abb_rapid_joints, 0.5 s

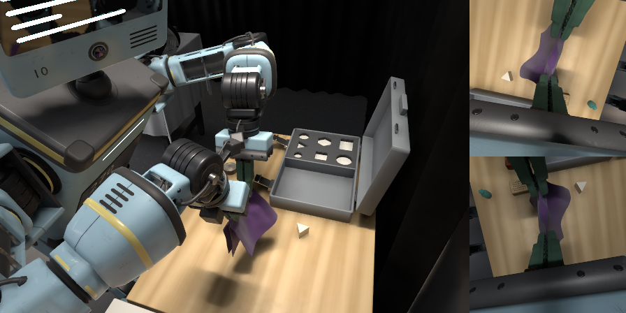R joints 139 43 -89 113 107 -72 -21, 483 -98 167, 9 40 -91, 99 0 10, 4. L joints 136 21 -84 101 100 -80 -10, 485 -17 169, 9 -29 -95, -100 2 -10, 3. Torso joints 296. Base. Camera 661 -493 667, -30 72 -63, 94 33 -7
T_ROB_R: MoveAbsJ [138.6,43.3,-88.6,113.2,106.8,-72.3,-20.9], vmax, fine, tool0;
T_ROB_R: g_MoveTo 3.6;
T_ROB_L: MoveAbsJ [135.6,20.5,-83.7,101.2,100.0,-80.2,-9.6], vmax, fine, tool0;
T_ROB_L: g_MoveTo 3.4;
Set_torso [296.3];
Set_base [0.0,0.0,0.0];

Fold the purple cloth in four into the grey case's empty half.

T_ROB_R: MoveAbsJ [138.5,43.3,-88.6,113.3,106.7,-72.3,-20.9], vmax, fine, tool0;
T_ROB_R: g_MoveTo 5.3;
T_ROB_L: MoveAbsJ [135.6,20.5,-83.8,101.3,100.0,-80.2,-9.6], vmax, fine, tool0;
T_ROB_L: g_MoveTo 5.1;
Set_base [0.0,0.1,0.0];
